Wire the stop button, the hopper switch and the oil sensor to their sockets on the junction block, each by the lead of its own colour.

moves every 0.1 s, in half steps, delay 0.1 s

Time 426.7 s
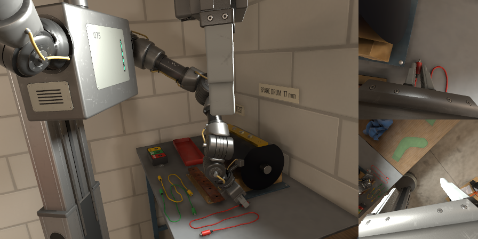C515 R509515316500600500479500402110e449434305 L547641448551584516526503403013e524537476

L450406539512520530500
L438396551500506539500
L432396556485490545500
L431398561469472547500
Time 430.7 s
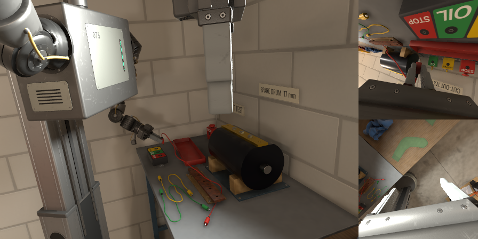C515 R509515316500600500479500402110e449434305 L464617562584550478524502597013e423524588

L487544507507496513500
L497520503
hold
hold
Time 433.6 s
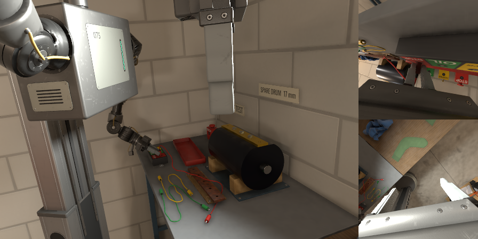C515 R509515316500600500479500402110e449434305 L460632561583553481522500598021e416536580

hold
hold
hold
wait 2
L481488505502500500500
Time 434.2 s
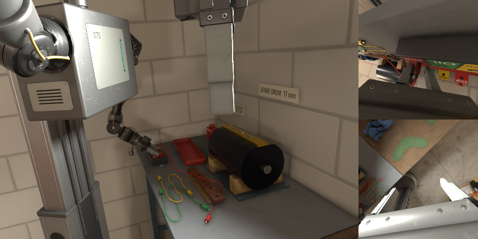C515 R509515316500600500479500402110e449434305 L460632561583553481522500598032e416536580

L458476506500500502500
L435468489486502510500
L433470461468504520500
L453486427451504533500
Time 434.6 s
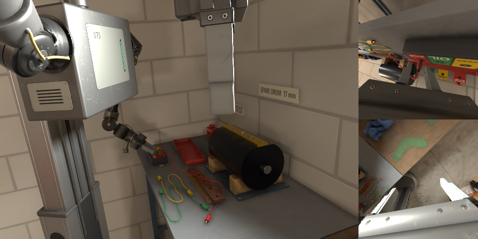C515 R509515316500600500479500402110e449434305 L451628560580555478523506597032e413532581

L483504399438500542500
L507510379434496548500
L513508371435492552500
L522502367437488553500
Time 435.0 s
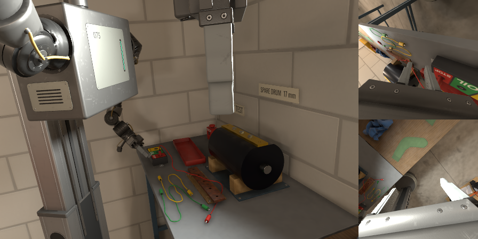C515 R509515316500600500479500402110e449434305 L448628540564562455513549586032e421527586

L528500365441486554500
L538498363446486555500
L544498365452488555500
L552496369458492556500
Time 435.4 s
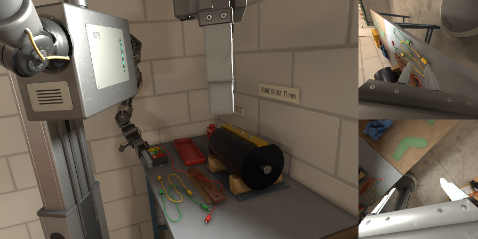C515 R509515316500600500479500402110e449434305 L454628514548560436482578560032e430530587

L559496372464496554500
L563496375470498555500
L566496376474500554500
L567494380483502554500
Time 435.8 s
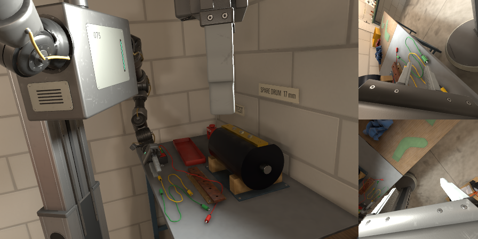C515 R509515316500600500479500402110e449434305 L465627489528558424451577540032e440538584

L571494381488504552500
L574494384498504550500
L576496390505504546500
L580498391515506544500e622562412
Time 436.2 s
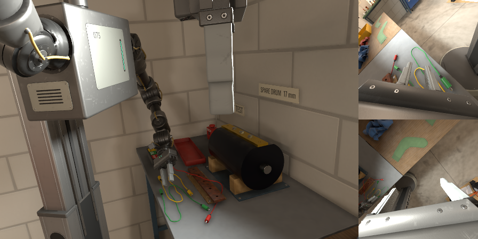C515 R509515316500600500479500402110e449434305 L478627467507559419428559537032e455550575

L583502395523504542500
L586508398532502537500
L588516406540500535500
L588520414547496530500
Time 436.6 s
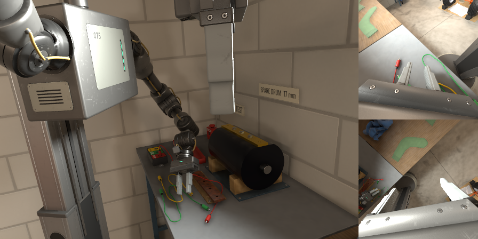C515 R509515316500600500479499402110e449434305 L493628447488570430416531545032e478561556

L582520426551494524500
L563514445545492515500
L548506461535494510500
L523502484522496505500
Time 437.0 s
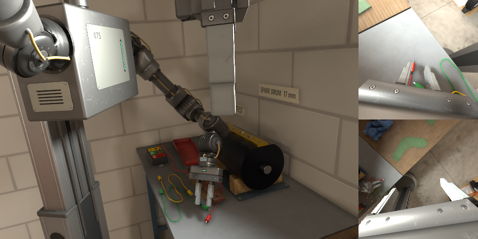C515 R510515315500600500479500402110e449434305 L508631433479586453412504546032e502562526

hold
L499500502
hold
hold
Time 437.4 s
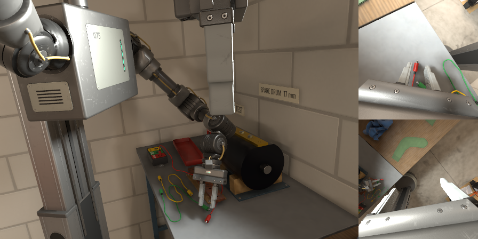C515 R509515316500600500479500402110e449434305 L510631432478588458411500546032e507561518

hold
L500522500503498497500
L502542501505498497500
L500552502505498497500
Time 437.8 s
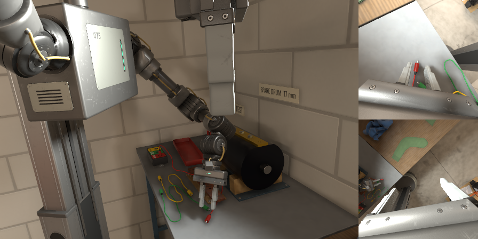C515 R509515316500600500479500402110e449434305 L510633432479589459411500545032e506561518

L502546500503498497500
L500538500
L500530500
L500518502
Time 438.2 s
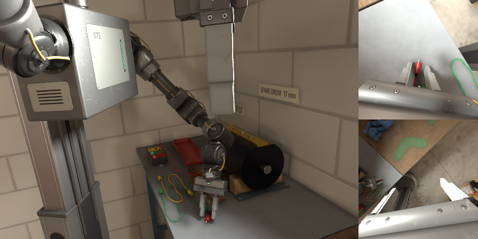C515 R509515316500600500479500402110e449434305 L511642432481590461410500544032e504563515

hold
L500500500
L500500500500500500468
hold
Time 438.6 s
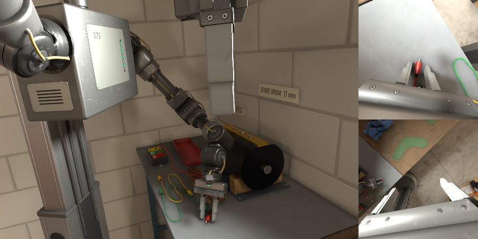C515 R509515316500600500479500402110e449434305 L511644432481590461410500544032e504564514

hold
hold
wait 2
L521488495505494497500
L545476491510488491500
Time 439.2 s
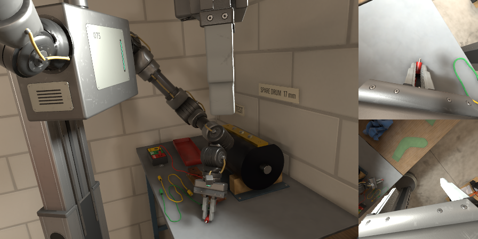C515 R509515316500600500479500402110e449434305 L511644432481590461410500544013e504564514

L565468488516470482500
L569470489520452474500
L571474495521436468500
L572474500517428463500
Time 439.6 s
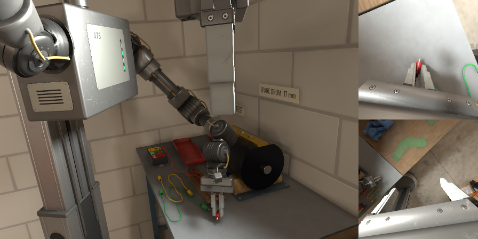C515 R509515316500600500479500402110e449434305 L521639430497595468404506527013e506562511

L573474511512424458500
L572474517508426457500
L573474527504432460500e503498497
L572474531501442465500
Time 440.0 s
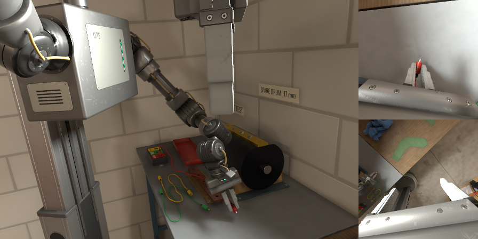C515 R509515316500600500479500402110e449434305 L536634431534593484407531481013e504565508

L566476531500462475500
L554480528500480485500
L531488517500492494500
L512496507
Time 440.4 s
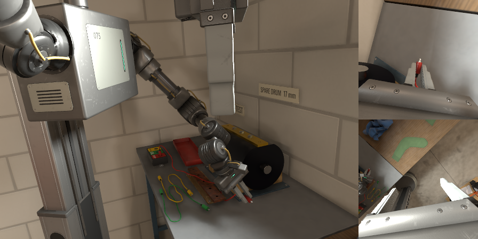C515 R509515316500600500479500402110e449434305 L548629437552585498423546456013e507562509

L500500500
hold
hold
hold
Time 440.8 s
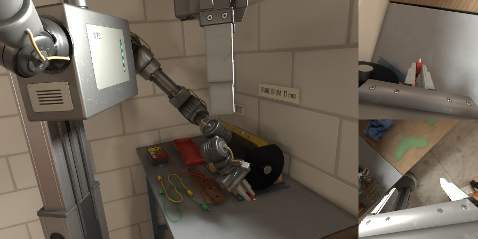C515 R509515316500600500479500402110e449434305 L550629438553585498424547455013e508561509

hold
hold
L492478508499504496500
L484454518500510492500
L471428534497514486500
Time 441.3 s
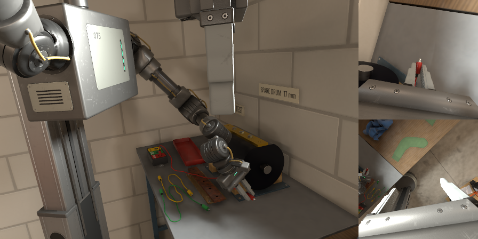C515 R509515316500600500479500402110e449434305 L550628438554584498424547456013e507561510

L460412547494518483500
L450402562490516484500
L444406572484514487500
L440416583482510494500
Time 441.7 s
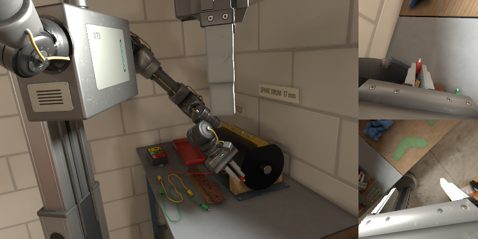C515 R509515316500600500479500402110e449434305 L542611446561578488424553462013e506559527

L441424593483506498500e470452627
L438442604485502506500e443458636
L439452610484500510500e450428636
L440468620485494516500e460396636
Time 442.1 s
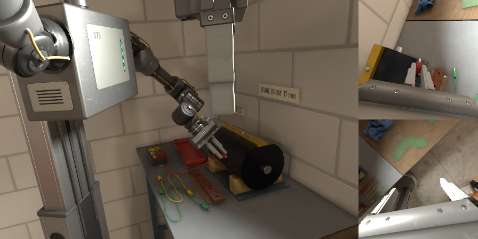C515 R509515316500600500479500402110e449434305 L530596463562575477424550460013e500551551

L444476623486488520500
L447488627488484528500
L446494629487480532500
L450498630488476534500
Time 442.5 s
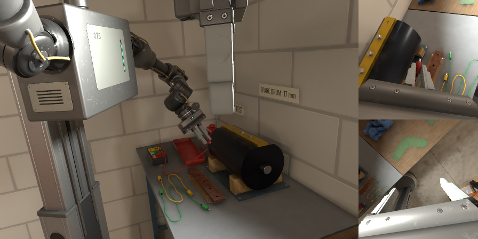C515 R509515316500600500479500402110e449434305 L519591487553580473421536451013e490530576

L451502634490472535500
L460504636492468535500
L464508637496466532500
L471514637499462529500
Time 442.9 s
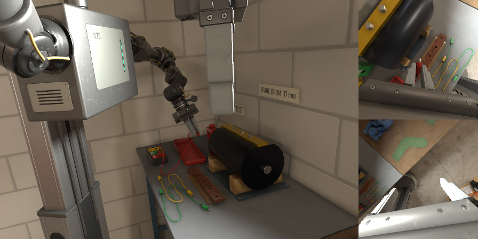C515 R509515316500600500479500402110e449434305 L509591513538589475426514435013e476504591

L477518638501458527500
L485524638501456522500
L490528641503454520500
L495534637506454515500
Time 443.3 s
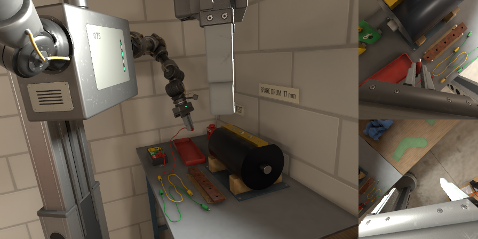C515 R509515316500600500479500402110e449434305 L505595540527595483445501416013e465487595

L501538636507456511500
L509546634508458506500
L513548633511462501500
L520552629514464497500
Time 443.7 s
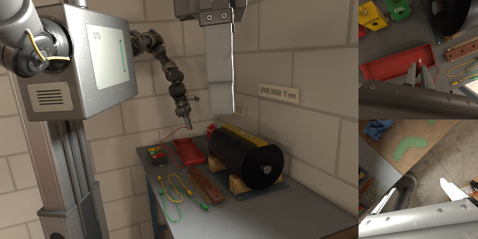C515 R509515316500600500479500402110e449434305 L504602567522597494473500404014e462482596

L524554628517466494500
L529558625520468491500
L534562626522470488500
L541564622525472485500
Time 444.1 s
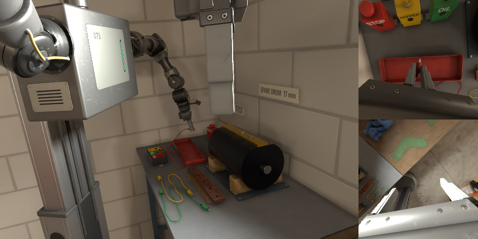C515 R509515316500600500479500402110e449434305 L509613592525596509496511401014e465489595

L546566616527474483500
L551566603526474481500
L553564588526476481500e538594472
L550552560522482482500
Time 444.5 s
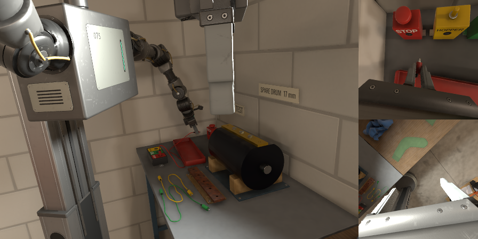C515 R509515316500600500479500402110e449434305 L517626616531590529516526405014e471504593

L543536532515488486500
L524520515508494492500
hold
L502500500502500500500
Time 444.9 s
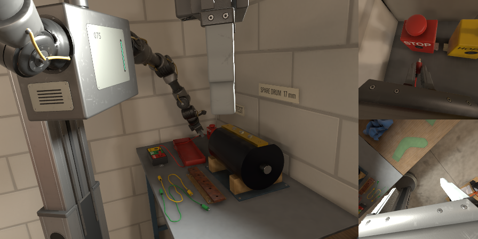C515 R510515316500600500479500402110e449434305 L525634625536583542528533410014e476517588

hold
hold
hold
L513498511499498504500
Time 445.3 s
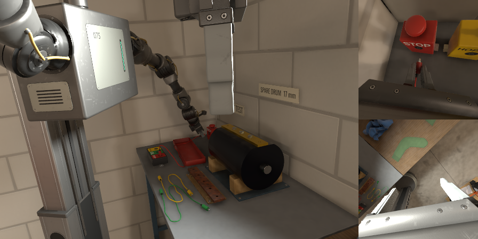C515 R509515316500600500479500402110e449434305 L525634625536583543528534410014e476517588

L524494523498496509500
L526494522498496509500
L522498513
L518500508
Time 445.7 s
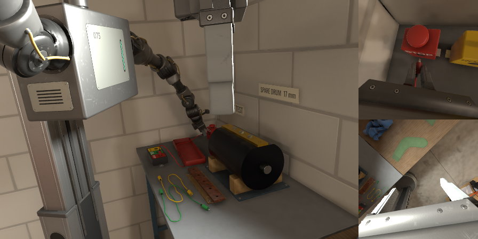C515 R509515316500600500479500402110e449434305 L529633628531585542528534410014e478519587

L520498505
L520498505
L520498505
L517500504
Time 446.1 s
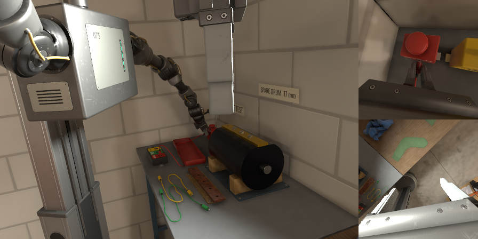C515 R509515316500600500479500402110e449434305 L532633629530585542528535410014e480520585

L516500504
hold
hold
hold
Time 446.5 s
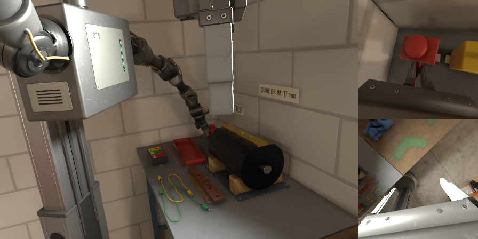C515 R509515316500600500479500402110e449434305 L533633629530585542528535410014e481521585

hold
L502500501
L498500500
hold
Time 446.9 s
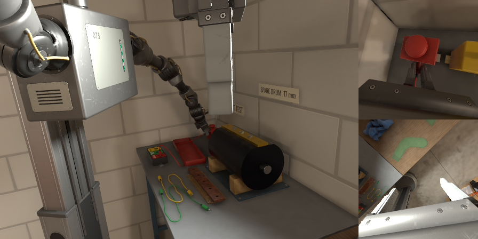C515 R509515316500600500479500402110e449434305 L533633629531585542528535410013e481521585

hold
hold
hold
hold
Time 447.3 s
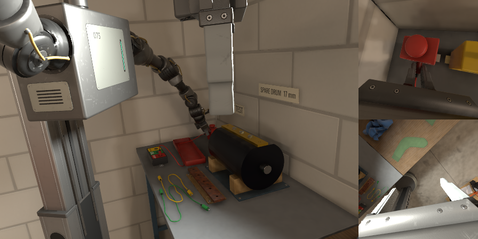C515 R509515316500600500479500402110e449434305 L533633629531585543528535410013e481521585

L500500500500500500518
L502500500
hold
hold
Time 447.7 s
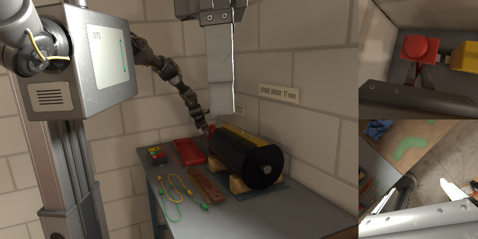C515 R509515316500600500479500402110e449434305 L533633629531585543528535411020e481521585

L500500502
hold
hold
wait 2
L493478489
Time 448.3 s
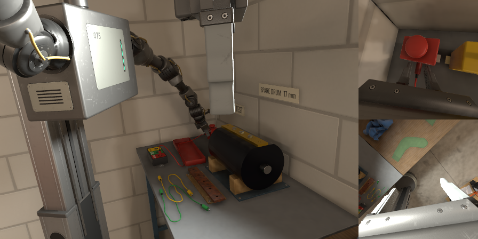C515 R509515316500600500479500402110e449434305 L533633630531585543528535411031e481521585

L485456475498502500500
L475436449497506505500
L466434422497512511500
L464442391493528522500
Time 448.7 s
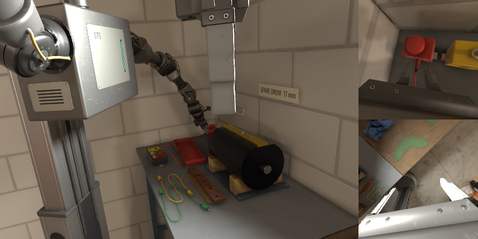C515 R510515316500600500479500402110e449434305 L531626625531586541527534410031e477512589

L466458372487546532500
L467474360484560541500
L467482360482568544500
L466488364482572542500
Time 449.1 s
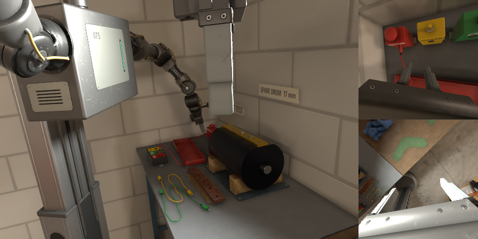C515 R509515316500600500479500402110e449434305 L524617602523593528495530405031e473501593

L463490369481574538500
L462492372482576535500
L459492376482578533500
L459494387481578530500
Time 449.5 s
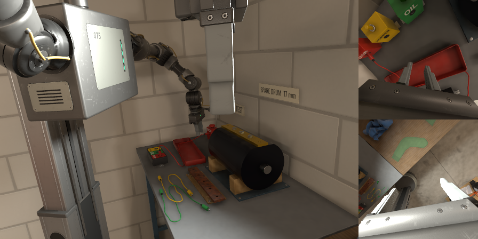C515 R509515316500600500479500402110e449434305 L517615576507599510445512418031e475501592

L456496391480580528500e537522482
L453498396482580525500
L453496403483580523500
L450498407483580521500
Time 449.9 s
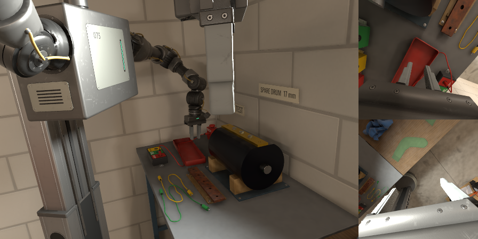C515 R509515316500600500479500402110e449434305 L509613555491600498410491458031e481505589

L451496411482580519500
L448498416482580517500
L450500424482580517500
L449500430483580515500
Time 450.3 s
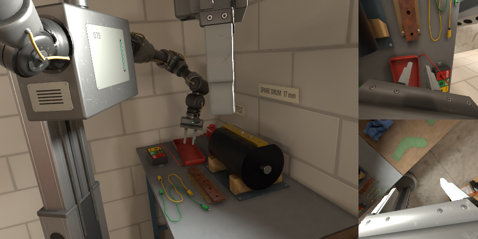C515 R509515316500600500479500402110e449434305 L499613537476597495404477513031e490512584

L450500434483580515500e556536451
L451502438483582515500e570522441
L454504441483582515500e580510432
L458504447483582513500e582506424
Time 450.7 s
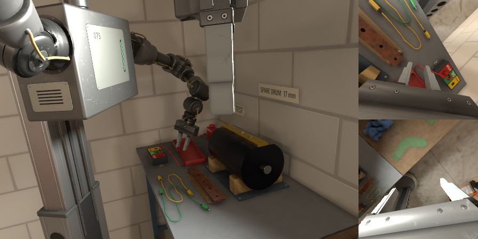C515 R509515316500600500479500402110e449434305 L489613524465594501428473564031e500519574

L459504453484580512500e580506416
L463504460484580512500e572512410
L466506461484582512500e568516400
L468508465486582512500e561520396
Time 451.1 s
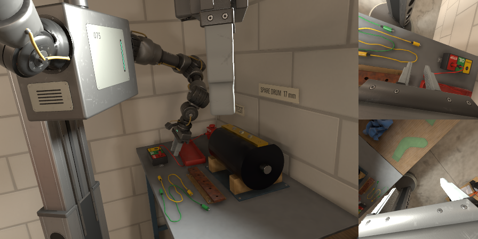C515 R509515316500600500479500402110e449434305 L481614514461591512476478594031e516521558

L470508464488582511500e551528390
L472510464488582511500e547524377
L474512463490580511500e539528367
L477514458492582510500e532528350
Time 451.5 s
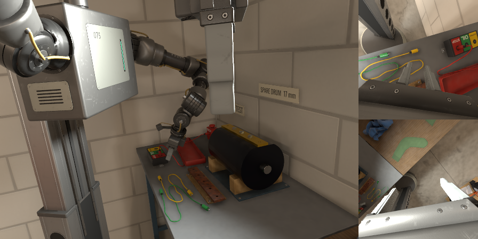C515 R509515316500600500479500402110e449434305 L475616507464590525532487594031e526526537

L478516454492582510500e518528335
L478522444495584512500e501532324
L478528436497582511500e484530312
L473540426500574510500e461536320
